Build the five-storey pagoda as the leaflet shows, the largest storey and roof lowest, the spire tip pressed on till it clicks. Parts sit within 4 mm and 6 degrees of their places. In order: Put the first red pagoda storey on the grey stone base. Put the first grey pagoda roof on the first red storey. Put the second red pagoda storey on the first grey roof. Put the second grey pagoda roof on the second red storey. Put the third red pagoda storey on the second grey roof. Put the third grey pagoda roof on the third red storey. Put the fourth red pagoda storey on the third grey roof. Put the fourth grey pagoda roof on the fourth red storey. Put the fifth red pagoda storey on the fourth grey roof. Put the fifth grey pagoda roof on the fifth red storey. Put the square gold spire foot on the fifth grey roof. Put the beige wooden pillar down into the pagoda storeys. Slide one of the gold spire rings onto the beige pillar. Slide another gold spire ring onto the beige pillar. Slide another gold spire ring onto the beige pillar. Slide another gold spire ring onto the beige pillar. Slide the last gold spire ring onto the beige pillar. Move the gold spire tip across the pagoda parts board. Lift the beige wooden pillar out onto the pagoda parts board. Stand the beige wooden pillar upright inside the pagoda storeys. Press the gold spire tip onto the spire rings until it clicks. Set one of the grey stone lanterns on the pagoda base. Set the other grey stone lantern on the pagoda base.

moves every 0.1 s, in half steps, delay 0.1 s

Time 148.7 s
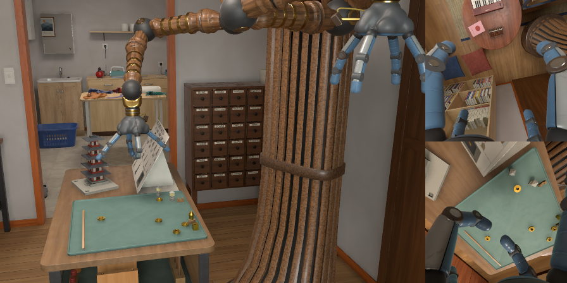C515 R420630670500600500544501410030t500475663i646500657m500525663r354500658e419502756 L598530502500600500428500569195t500610679i610500679m500390679r390500679e517488562

R571534432500504500500
R571536432e489558426
R571538432500502500500e493558424
R570538435500504500500e500564425
R570538435e504564424
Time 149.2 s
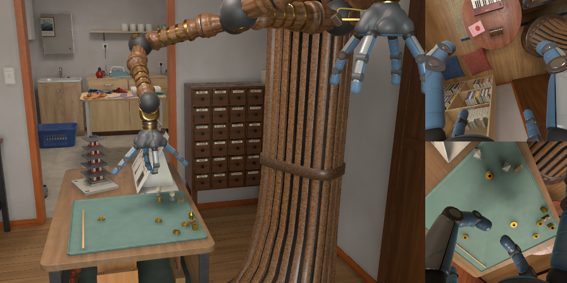C515 R442640649500600501541501409030t500475663i646500657m500525663r354500658e416523735 L598530502500600500428500569195t500610679i610500679m500390679r390500679e517488562

R570540435497502499500e510564423
R570540435498504501500e516564419
R570540435500504500500e519562417
R570540435
R570538435497502499500
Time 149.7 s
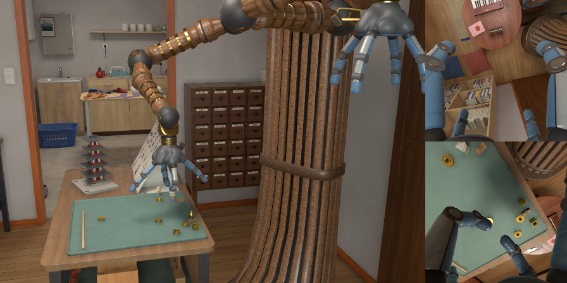C515 R460650632500600501538501407030t500475663i646500657m500525663r354500658e419536717 L598530502500600500428500569195t500610679i610500679m500390679r390500679e517488562

R568536439498504501500
R560534446
R552532451
R544528461497502499500e528530447
R533524470
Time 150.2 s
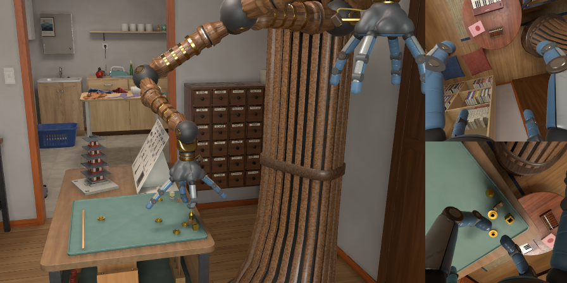C515 R478660616500600501536501407030t500475663i646500657m500525663r354500658e428551698 L598530502500600500428500569195t500610679i610500679m500390679r390500679e517488563

R522520479
R512516490
R505512497500500500500
hold
hold
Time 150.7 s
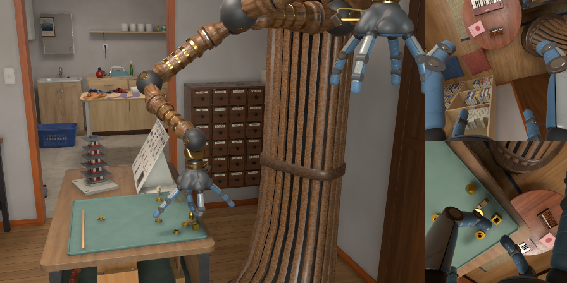C515 R484665610500600501535501406030t500475663i646500657m500525663r354500658e432555692 L598530502500600500428500569195t500610679i610500679m500390679r390500679e517488563

R498500501
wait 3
R499500503
hold
R499500503
hold
hold
R498516501500502500500
R498532501499504498500
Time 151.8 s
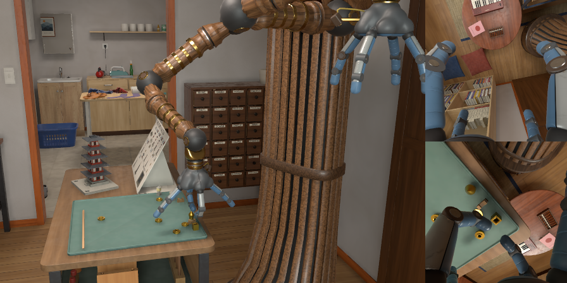C515 R484665610500600500534500406030t500475663i646500657m500525663r354500658e432555692 L598530502500600500428500569195t500610679i610500679m500390679r390500679e517488563

R498542501
R498544501498502501500
R499536503
R501524502
hold
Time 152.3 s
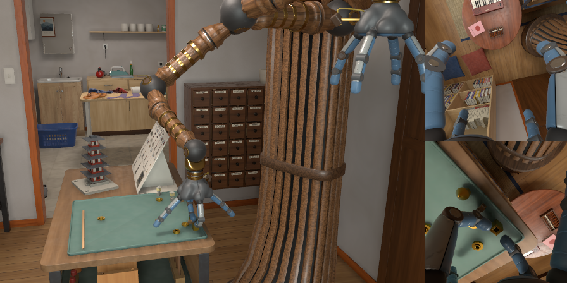C515 R484675610500600500532500405030t500475663i646500657m500525663r354500658e436560692 L598530502500600500428500569195t500610679i610500679m500390679r390500679e517488563

R498504501
hold
hold
R498500501t500503500m500497500
Rt500506500m500495500
Rm500495500
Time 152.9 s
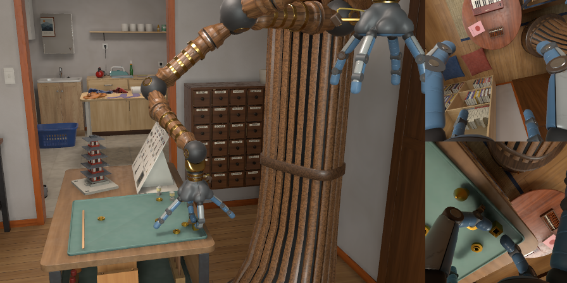C515 R484676610500600500532500405027t500477663i646500657m500524663r354500658e437560692 L598530502500600500428500569195t500610679i610500679m500390679r390500679e517488563

Rt500506500m500494500
Rt500506500m500494500
Rt500506500m500494500
Rt500501499m500498499
Rt500503497i498500502m500495496r502500502
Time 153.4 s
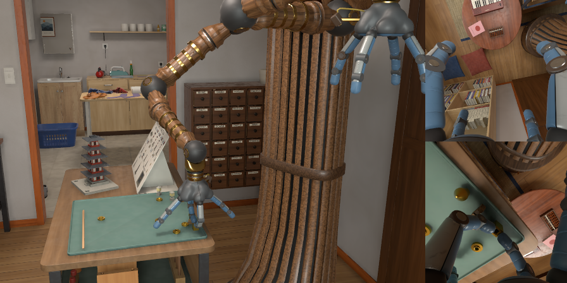C515 R484675610500600500532500405014t500484665i646500657m500518665r354500658e437560692 L598530502500600500428500569195t500610679i610500679m500390679r390500679e517488563

Rt500504496i494500505m500494494r506500505
Ri492500506m500494496r507500506
R498500501i492500506m500495496r506500505
R498488501i493500505m500494496r507500505
R498472501t500504497i493500505m500493495r507500505
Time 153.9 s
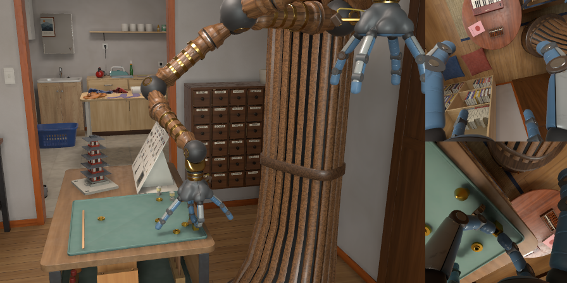C515 R484675610500600500532500405013t500485663i637500664m500517663r361500664e436560692 L598530502500600500428500569195t500610679i610500679m500390679r390500679e517488563

R498460501t500505497i492500505m500492495r508500506e485480495
R498458501t500506496i492500505m500491494r508500505e484478493
R498466501i492500505r508500505
R501478502i493500504
R498490501i492500504r507500504
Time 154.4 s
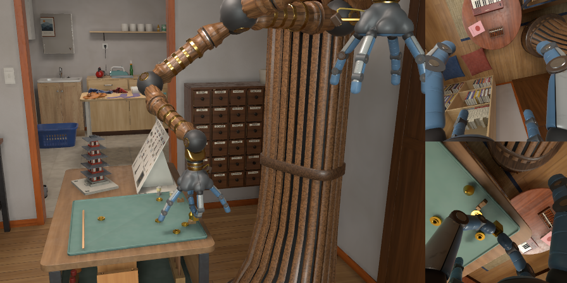C515 R484665610500600499532500405013t500485663i626500672m500517663r373500672e433556693 L598530502500600500428500569195t500610679i610500679m500390679r390500679e517488563

R498498501i492500504
hold
hold
R491494508500502500500i498500501r502500501
R483484518500506500500
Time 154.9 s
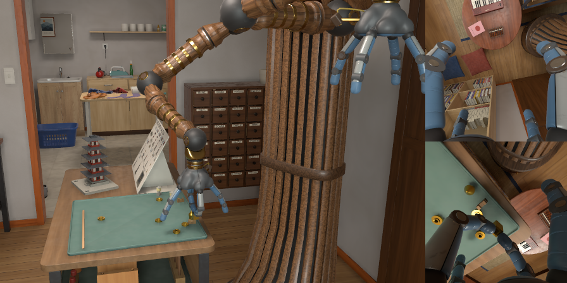C515 R484664611500600500532500405013t500485663i617500676m500517663r379500675e432555693 L598530502500600500428500569195t500610679i610500679m500390679r390500679e517488563

R469478534500512500500
R454474548499518498500
R439468562499522498500
R431462571502524499500e476466581
R430460572502526499500e477462583
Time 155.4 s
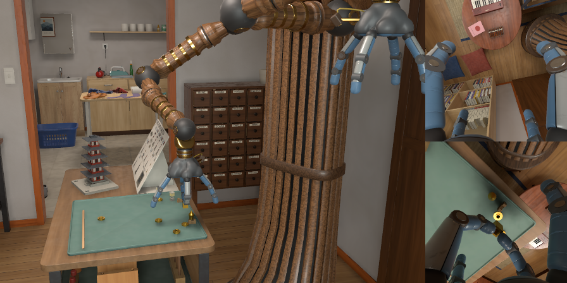C515 R472656623500600499517499401013t500485663i616500676m500517663r381500676e428551708 L598530502500600500428500569195t500610679i610500679m500390679r390500679e517488563

R430462572502526499500e483464586
R430462572502526499500e490464586
R429460571502528499500e495462586
R430460572502528499500e498460584
R428462573501526502500
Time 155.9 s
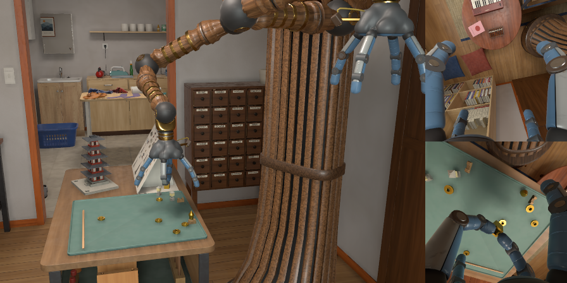C515 R453645643501600499491499400013t500485663i616500677m500517663r381500676e424540734 L598530502500600500428500569195t500610679i610500679m500390679r390500679e517488562

R427462572501526502500
R429462571502526499500
R430462572502526499500
R430462572502526499500e516456570
R427462572500526500500e518454567
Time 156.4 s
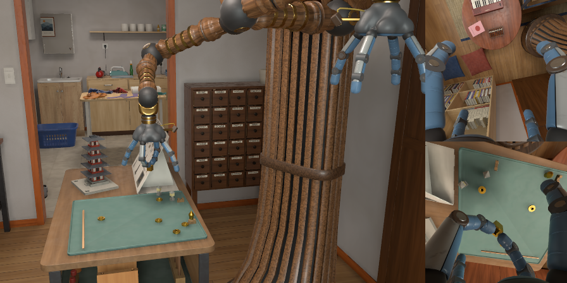C515 R434633663500600500467500406013t500485663i616500677m500517663r381500676e427529759 L598530502500600500428500569195t500610679i610500679m500390679r390500679e517488562

R427462572500526500500e522454564
R427462572502526499500
R427466572502526499500
R424468571500524500500
R424470571500522500500
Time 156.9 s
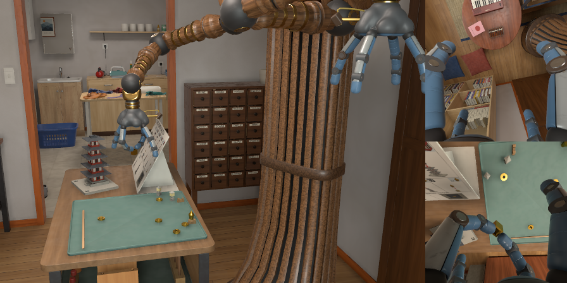C515 R415623683500600499444500417013t500485663i616500677m500517663r381500676e434517777 L598530502500600500428500569195t500610679i610500679m500390679r390500679e517488562

R421470571503522501500e518462536
R420474569503522501500e515468528
R416478569500520500500e515474524
R416482569500516500500e513478520
R415484568501514502500e507484512
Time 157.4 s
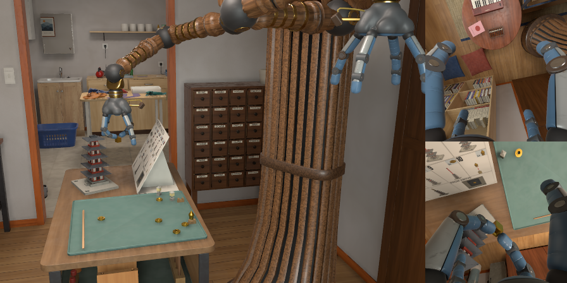C515 R393614702500600500429500430013t500485663i616500677m500517663r381500676e440509787 L598530502500600500428500569195t500610679i610500679m500390679r390500679e517488562

R414488566501514502500e504488507
R414492563501512502500e497490499
R417496559500510500500e496492498
R426498551500508500500e494498494
R437500547501508502500t500506495m500492495r501500500e494498494
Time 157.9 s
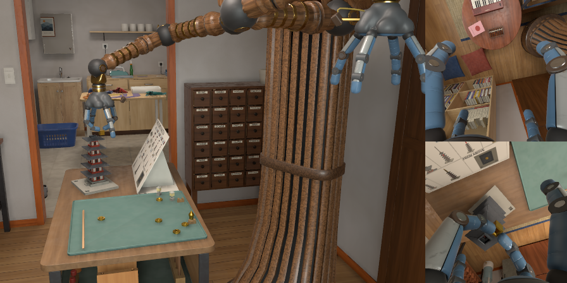C515 R371611720501600499421500438013t500485663i616500677m500517663r381500676e441507788 L598530502500600500428500569195t500610679i610500679m500390679r390500679e517488562

R450506536e493500493
R459510528501504502500r502500500e492502491
R475516516r503500501
R485516507
R492510503
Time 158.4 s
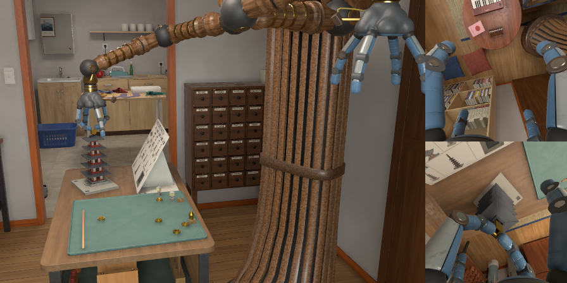C515 R361613728500600499419500442013t500485663i616500677m500518664r384500677e439508786 L598530502500600500428500569195t500610679i610500679m500390679r390500679e517488562

hold
hold
R498504501
hold
hold
R494504499
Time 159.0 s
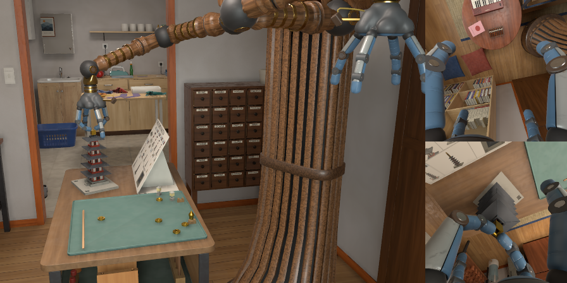C515 R360614728500600500419500442013t500485663i616500677m500518664r384500677e439508786 L598530502500600500428500569195t500610679i610500679m500390679r390500679e517488562

R493506497
hold
hold
hold
R498502501500502500500t500505497m500491494
R500504500
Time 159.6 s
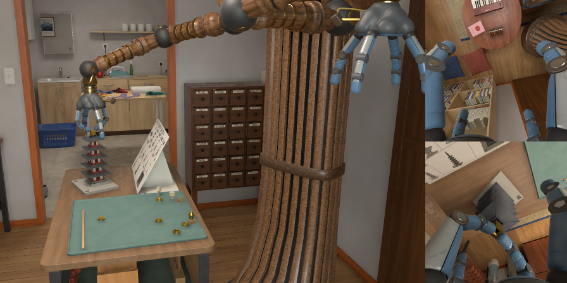C515 R360614728500600500419500442013t500485663i616500677m500518664r384500677e438509785 L598530502500600500428500569195t500610679i610500679m500390679r390500679e517488562

R500512500
R497520499
R496520500
R497518499
R497512499
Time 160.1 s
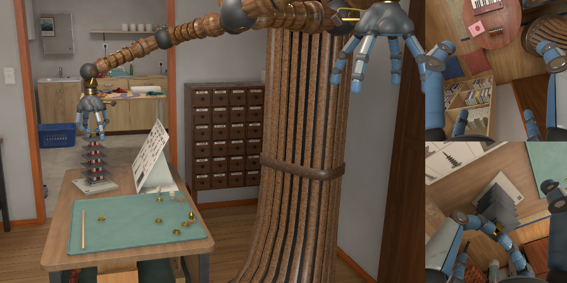C515 R360617728500600500418500442013t500485663i616500677m500517663r384500677e438510785 L598530502500600500428500569195t500610679i610500679m500390679r390500679e517488562

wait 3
Rt500503498m500495497
Rt500500501m500499500
Rt500499500m500501500
Rt500498500m500502500
Rt500497500m500503500
Rt500496500m500504500
Rt500496500i507500497m500502500r493500497
